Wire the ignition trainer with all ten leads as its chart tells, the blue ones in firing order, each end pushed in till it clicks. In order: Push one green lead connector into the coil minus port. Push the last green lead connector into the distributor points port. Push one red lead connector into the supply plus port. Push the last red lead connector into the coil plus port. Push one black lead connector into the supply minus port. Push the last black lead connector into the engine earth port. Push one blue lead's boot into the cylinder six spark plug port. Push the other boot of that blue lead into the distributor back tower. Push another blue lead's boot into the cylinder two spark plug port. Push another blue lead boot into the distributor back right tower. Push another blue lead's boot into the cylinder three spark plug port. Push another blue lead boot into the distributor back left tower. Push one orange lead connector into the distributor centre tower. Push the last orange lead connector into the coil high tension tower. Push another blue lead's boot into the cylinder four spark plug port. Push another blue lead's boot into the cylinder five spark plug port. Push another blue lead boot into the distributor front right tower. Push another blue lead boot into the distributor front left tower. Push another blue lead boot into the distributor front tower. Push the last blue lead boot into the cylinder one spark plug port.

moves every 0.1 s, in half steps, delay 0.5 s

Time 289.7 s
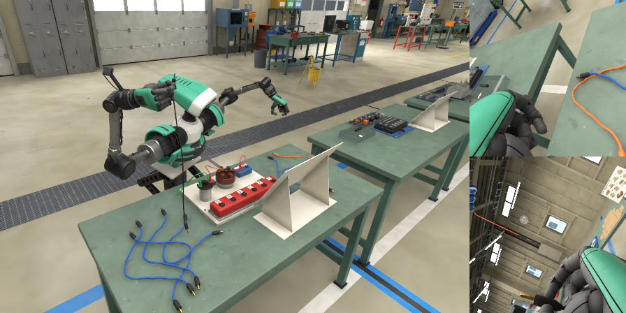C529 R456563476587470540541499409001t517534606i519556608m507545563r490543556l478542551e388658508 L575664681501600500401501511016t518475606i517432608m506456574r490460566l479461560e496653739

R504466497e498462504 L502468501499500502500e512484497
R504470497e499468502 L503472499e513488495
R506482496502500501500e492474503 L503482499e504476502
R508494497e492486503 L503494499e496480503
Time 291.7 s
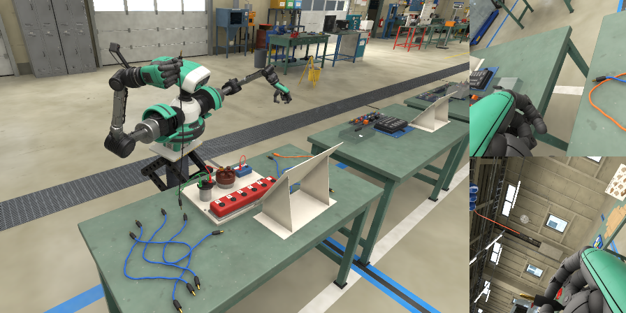C529 R462549490587470540542500409001t517534606i519556608m507545563r490543556l478542551e388641525 L579651696500600500401500511016t518475606i517432608m506456574r490460566l479461560e503642753

hold
hold
R500500500
hold
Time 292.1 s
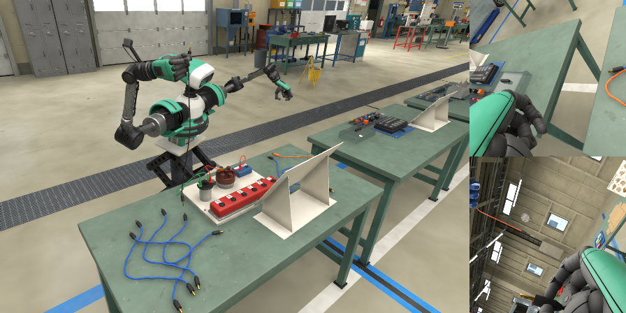C529 R465549503587470540542500409001t517534606i519556608m507545563r490543556l478542551e391641537 L582651709500600499401500511016t518475606i517432608m506456574r490460566l479461560e506642766

hold
hold
hold
hold
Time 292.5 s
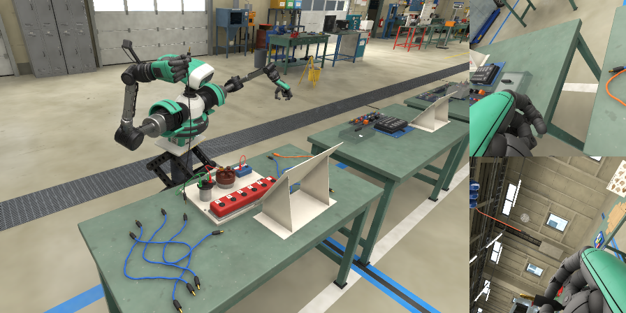C529 R464550501587470540542500409001t517534606i519556608m507545563r490543556l478542551e391641537 L582650708500600500401500511016t518475606i517432608m506456574r490460566l479461560e506642766

hold
hold
hold
hold
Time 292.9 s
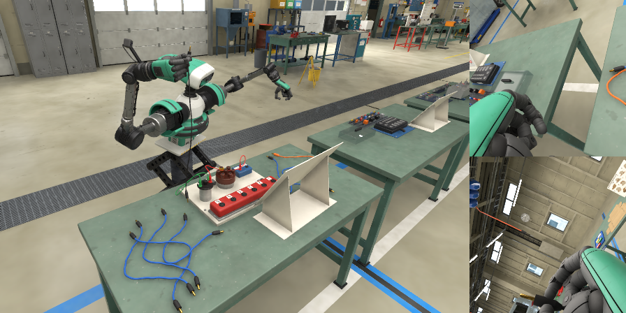C529 R464550502587470540542500409001t517534606i519556608m507545563r490543556l478542551e391641538 L582650708500600500401500511016t518475606i517432608m506456574r490460566l479461560e506642766

hold
R516500517493500497500
R534500536486500493500
R555500557482500491500
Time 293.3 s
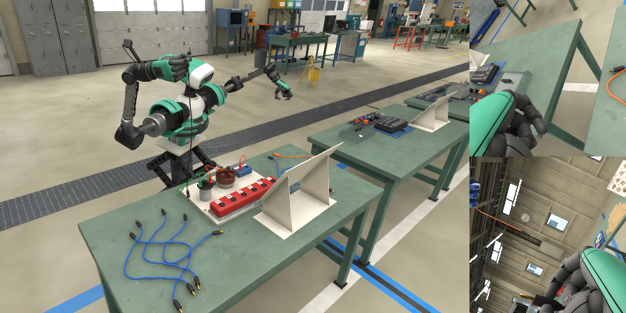C529 R465549502587470540542500409001t517534606i519556608m507545563r490543556l478542551e391641537 L582650708500600500401500511016t518475606i517432608m506456574r490460566l479461560e506642766

R568500572482500491500
R577502581482502491500
R576500582480502491500
R574500581478502490500
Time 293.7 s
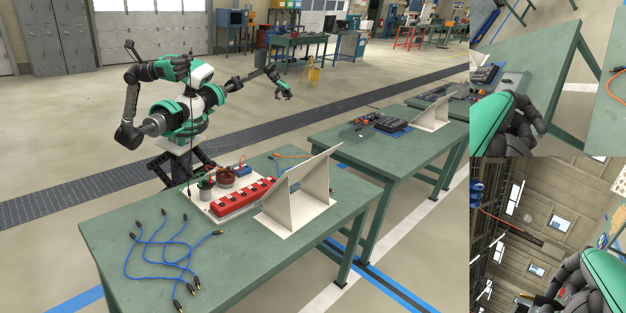C529 R468550505586470541541494409001t517534606i519556608m507545563r490543556l478542551e390642538 L582650708500600500401500510016t518475606i517432608m506456574r490460566l479461560e506642766

R575498580476502489500
R573500579475502488500
R573498579474504485500
R572498578471504486500
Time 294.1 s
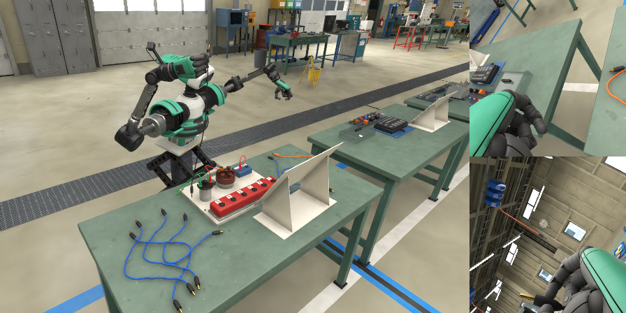C529 R484550522585471544539479411001t517534606i519556608m507545563r490543556l478542551e392643537 L582650708500600500401500510016t518475606i517432608m506456574r490460566l479461560e506642766

R572498578469506486500
R571498575467506485500
R571498575467508485500t501506497e582504503
R568496576467510486500t501505498
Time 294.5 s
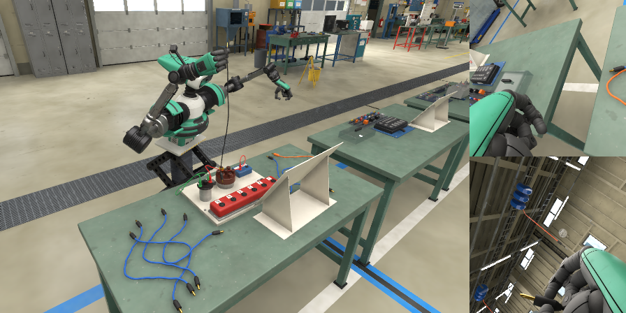C529 R500550539583473548535459416001t517534606i519556608m507545563r490543556l478542551e404644534 L582650708500600500401500511016t518475606i517432608m506456574r490460566l479461560e506642766

R566496575465510486500t501506497
R567498574465510486500t501507497i502493496
R567498574464510487500t501508496i502492495e587504528
R566496575463512489500t501509495i502491494e592506535
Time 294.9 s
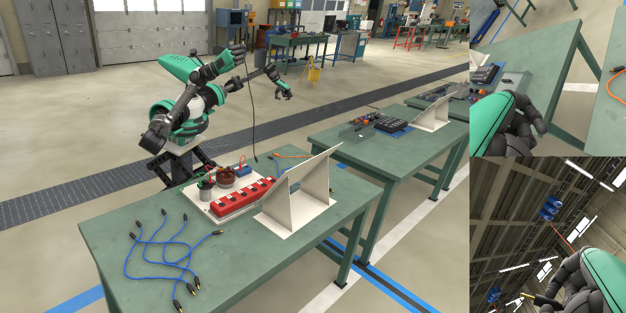C529 R515550556583476550526437427001t517534606i519556608m507545563r490543556l478542551e421644534 L582650708500600500401500510016t518475606i517432608m506456574r490460566l479461560e506642766

R564496575463512489500t501510495i501490494e589504542 Le498500499
R567500574464514492500t501511494i501489493e579500544
R563496572462514491500e569488546
R563500572461516493500e561484544
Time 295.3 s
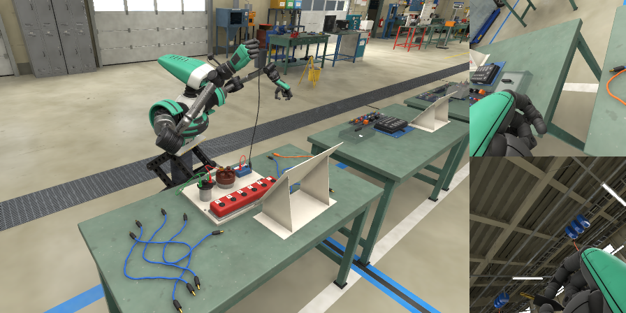C529 R531550572585482550515418445001t518535606i520556608m507545563r490543556l478542551e439644538 L582650708500600500401500511016t518475606i517432608m506456574r490460566l479461560e505642766

R563500574461518495500e552476544
R565506573461518497500e542470542
R563508574461518497500e534464540
R562516571462518500500
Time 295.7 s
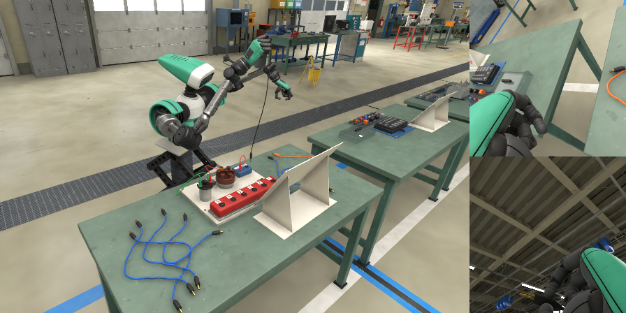C529 R545550588589490545505405469000t518535606i523555608m507545563r490543556l478542551e456643547 L582650708500600500401500511016t518475606i517432608m506456574r490460566l479461560e505641766

R560520570463520503500
R561530568463522504500
R561536568464522505500t503512494
R559542568465520508500
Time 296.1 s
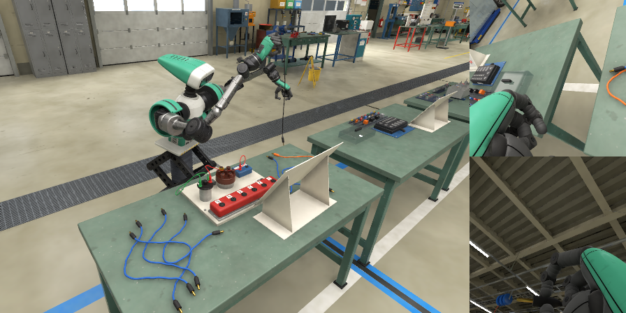C529 R560551603594500535500400498000t517535606i524554608m507545563r490543556l478542551e465637557 L582651708500600500401500510016t518475606i517432608m506456574r490460566l479461560e506642766

R557546567466520511500
R555552561468522511500
R551554557473522511500
R530536534483514508500t504512493
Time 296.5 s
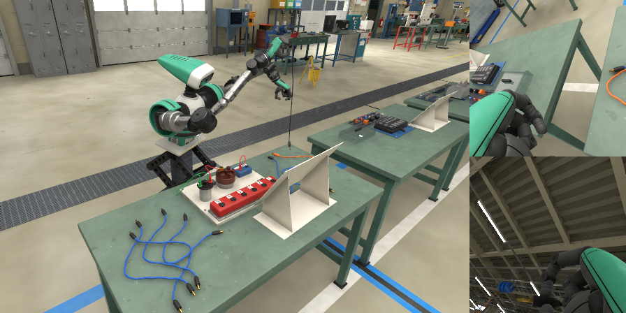C529 R573558618598510519505403525000t517534607i524555608m507545563r490543556l478542551e470628565 L582650708500600500401500510016t518475606i517432608m506456574r490460566l479461560e506642766

R510512511
hold
Rt504509495i496492495
Rt503506497i495495497
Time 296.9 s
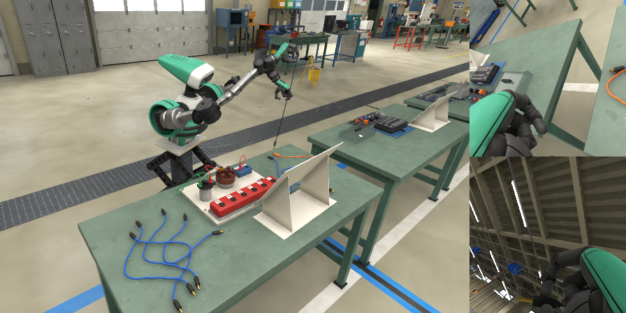C529 R585569631598520501518412545000t517534607i524555608m507545563r490543556l478542551e474622576 L582650708500600500401500510016t518475606i517432608m506456574r490460566l479461560e506642766

hold
R499500502t501506497i499496497
R499498502
hold
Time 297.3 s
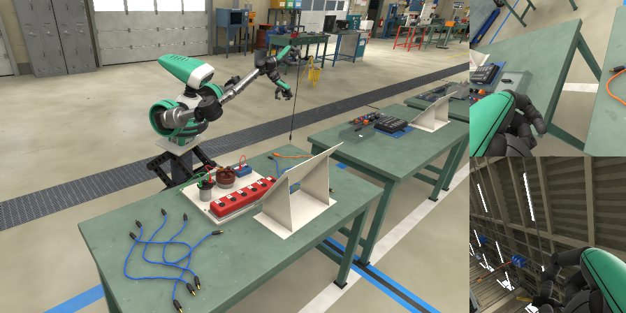C529 R587571632598521498520414547000t518534607i523555608m507545563r490543556l478542551e475621578 L582650708500600500401500511016t518475606i517432608m506456574r490460566l479461560e506642766

hold
hold
hold
R518530522488510507500
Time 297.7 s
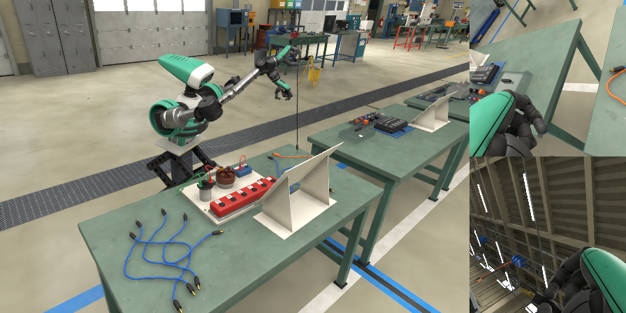C529 R587571633598522498520414547001t520535606i519556608m507545563r490543556l478542551e475621578 L582650708500600500401500511016t518475606i517432608m506456574r490460566l479461560e506642766

R539562545475520515500e506470549
R542578551472524518500t499505497i501494497e501454560
R534582540471526519500t499506497i501493497e493450561
R521586521472528522500t500508496i502492496e493462552
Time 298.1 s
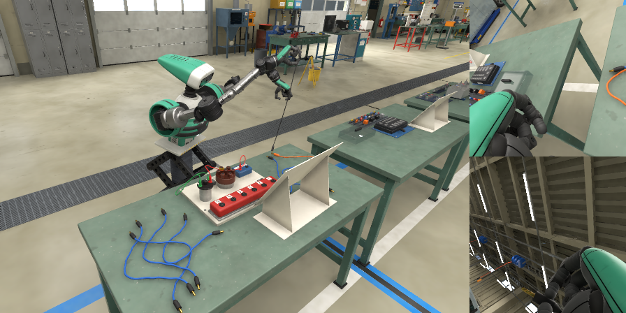C529 R587570633598521498520414547001t520535606i518556608m507545563r490543556l478542551e475621578 L582650708500600500401500511016t518475606i517432608m506456574r490460566l479461560e506642766

R510588507476530524500t500509496i502491495e498478546
R499590493477530525500t500510495e502492529
R490590484478528527500t500511494i501489493e505504513
R479588475481528526500e505510498
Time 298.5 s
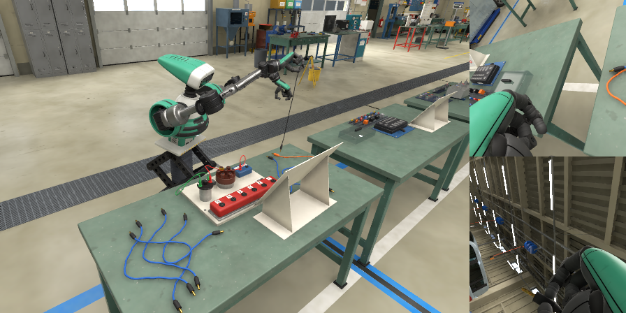C529 R595586642593531478538428558001t519535606i519556608m507545563r490543556l478542551e475613589 L582651709500600500401500510016t518475606i517432608m506456574r490460566l479461560e506642766

R470588466484528525500e500504491
R463584456488526525500t502512493
R459580450489524524500
R456580448492524523500e501520465
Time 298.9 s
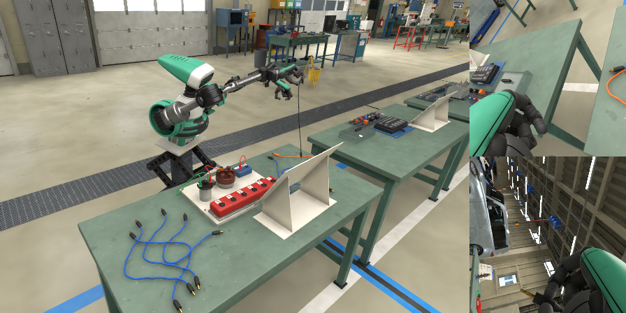C529 R595606640579540454561447558000t519535606i522556609m507545563r490543556l478542551e476611595 L582650708500600500401500511016t518475606i517432608m506456574r490460566l479461560e506642766

R455578446492524521500e504528462
R456578444494522522500t504512493i494490492e497514468
R456576444495522520500e490498475
R454576443495522520500
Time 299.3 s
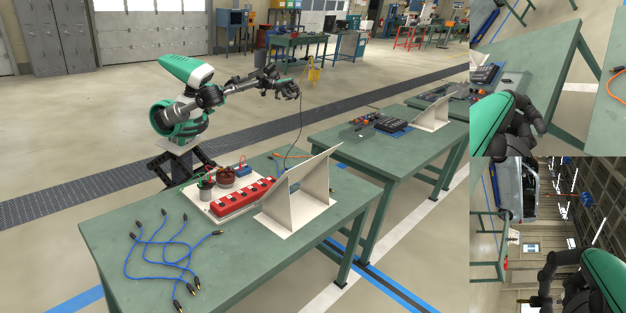C529 R587624631561547436579465550000t517534607i527554608m507545563r490543556l478542551e475612592 L582650708500600500401500511016t518475606i517432608m506456574r490460566l479461560e505642766

R452576442498520519500
R452578442499518517500
R452578442499518515500t505512493i498489493
R452578442499518515500
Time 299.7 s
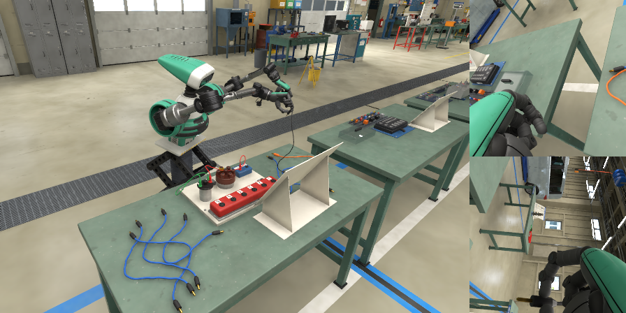C529 R577642619543551426590479538000t517535607i524555608m507545563r490543556l478542551e475615584 L582651708500600500401500511016t518475606i517432608m506456574r490460566l479461560e506642766

R452580442500516513500
R452580442501512512500i500490494
R452580442500508509500
R452582442
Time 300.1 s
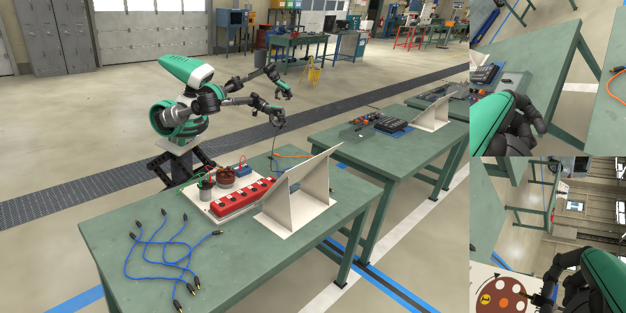C529 R566659606526554420596491525000t517535606i522555608m507545563r490543556l478542551e473617577 L582650708500600500401500511016t518475606i517432608m506456574r490460566l479461560e506642766

R451584444t503511494i502492495
R454588447502502501500t502512494i502491495e480540458
R460588453t502511494i502492495
R471584464t501509495
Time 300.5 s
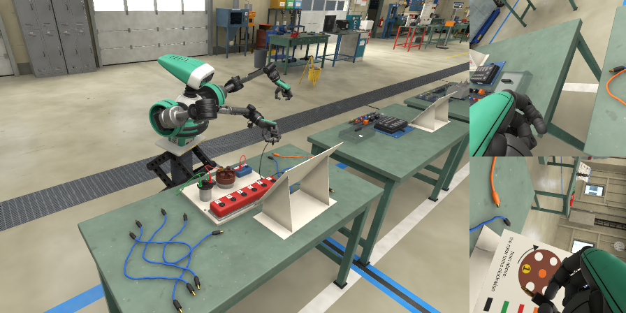C529 R556674595515556418598499517001t519534607i518556608m507545563r490543556l478542551e471620571 L582650708500600500401500511016t518475606i517432608m506456574r490460566l479461560e506642766

R480574477t500505497i500495497
R488556488
R495538496
R498518499
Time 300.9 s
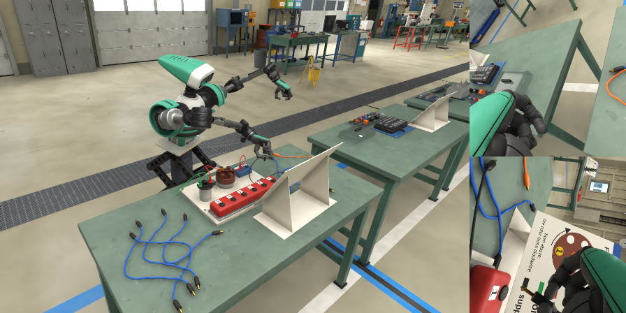C529 R545695582513556418599500516001t520535607i519556609m507545563r490543556l478542551e465629559 L582650708500600500401500511016t518475606i517432608m506456574r490460566l479461560e506642766

hold
hold
R500500500
hold
